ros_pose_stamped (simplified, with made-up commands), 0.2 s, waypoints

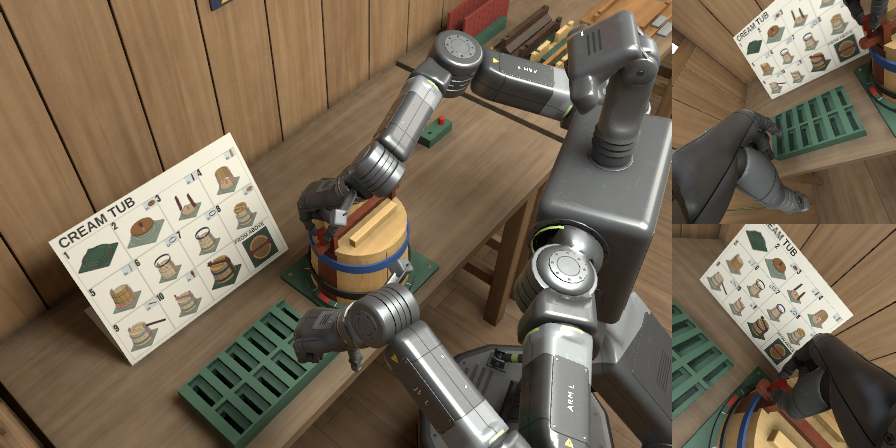R 448 196 232, 2 0 -100, 100 -1 2, 4, tips 16 33 124, 16 59 125, 7 45 63, -10 43 56, -22 42 51. L 319 418 232, 0 0 -100, -100 1 0, 59, tips 15 4 124, 15 -97 126, 6 -44 74, -10 -40 66, -21 -39 60. Base. Camera 29 879 1146, 33 -58 -74, -89 -45 -4
right_pose: {position: {x: 0.4483, y: 0.1960, z: 0.2321}, orientation: {x: 0.710, y: 0.704, z: 0.007, w: 0.009}}
right_gripper: {position: 0.0037}
right_thumb: {thumb_x: 0.0156, thumb_y: 0.0331, thumb_z: 0.1238}
right_index: {index_x: 0.0157, index_y: 0.0589, index_z: 0.1250}
right_middle: {middle_x: 0.0067, middle_y: 0.0447, middle_z: 0.0627}
right_ring: {ring_x: -0.0099, ring_y: 0.0430, ring_z: 0.0557}
right_little: {little_x: -0.0218, little_y: 0.0416, little_z: 0.0510}
left_pose: {position: {x: 0.3186, y: 0.4180, z: 0.2323}, orientation: {x: 0.705, y: -0.709, z: 0.000, w: 0.001}}
left_gripper: {position: 0.0593}
left_thumb: {thumb_x: 0.0149, thumb_y: 0.0038, thumb_z: 0.1242}
left_index: {index_x: 0.0153, index_y: -0.0974, index_z: 0.1258}
left_middle: {middle_x: 0.0060, middle_y: -0.0436, middle_z: 0.0745}
left_ring: {ring_x: -0.0097, ring_y: -0.0403, ring_z: 0.0658}
left_little: {little_x: -0.0215, little_y: -0.0389, little_z: 0.0598}
base: {forward: 0.0000, left: 0.0000, turn_left: 0.000}

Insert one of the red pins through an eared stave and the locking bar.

right_pose: {position: {x: 0.4478, y: 0.1959, z: 0.2206}, orientation: {x: 0.707, y: 0.707, z: 0.011, w: 0.011}}
right_gripper: {position: 0.0000}
right_thumb: {thumb_x: 0.0161, thumb_y: 0.0436, thumb_z: 0.1208}
right_index: {index_x: 0.0174, index_y: 0.0492, index_z: 0.1217}
right_middle: {middle_x: 0.0067, middle_y: 0.0447, middle_z: 0.0626}
right_ring: {ring_x: -0.0101, ring_y: 0.0433, ring_z: 0.0555}
right_little: {little_x: -0.0210, little_y: 0.0403, little_z: 0.0523}
left_pose: {position: {x: 0.3183, y: 0.4176, z: 0.2324}, orientation: {x: 0.705, y: -0.709, z: 0.000, w: 0.000}}
left_thumb: {thumb_x: 0.0149, thumb_y: 0.0036, thumb_z: 0.1242}
left_index: {index_x: 0.0151, index_y: -0.0967, index_z: 0.1257}
left_middle: {middle_x: 0.0060, middle_y: -0.0437, middle_z: 0.0742}
left_ring: {ring_x: -0.0097, ring_y: -0.0404, ring_z: 0.0654}
left_little: {little_x: -0.0213, little_y: -0.0390, little_z: 0.0595}
base: {forward: 0.0001, left: 0.0004, turn_left: 0.000}
